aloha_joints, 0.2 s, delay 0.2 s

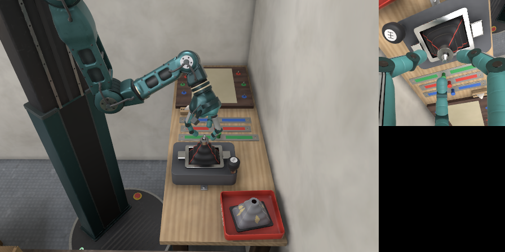R joints -46 2 117 -34 -92 -129, 361 200 194, 3 3 -100, -97 24 -3, 50, tips 0 -34 153, 29 17 153, -29 16 152. Torso joints 834. Base. Camera 772 -413 883, -46 58 -67, 79 61 -1
[-0.798, 0.033, 2.038, -0.590, -1.613, -2.257, 0.34, 0.000, -0.034, 0.153, 0.029, 0.017, 0.153, -0.029, 0.016, 0.152, 0.834, 0.000, 0.000, 0.000]

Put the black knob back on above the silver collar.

[-0.695, 0.055, 1.952, -0.574, -1.368, -2.239, 0.38, 0.000, -0.037, 0.153, 0.032, 0.018, 0.153, -0.032, 0.018, 0.152, 0.834, 0.000, 0.000, 0.000]
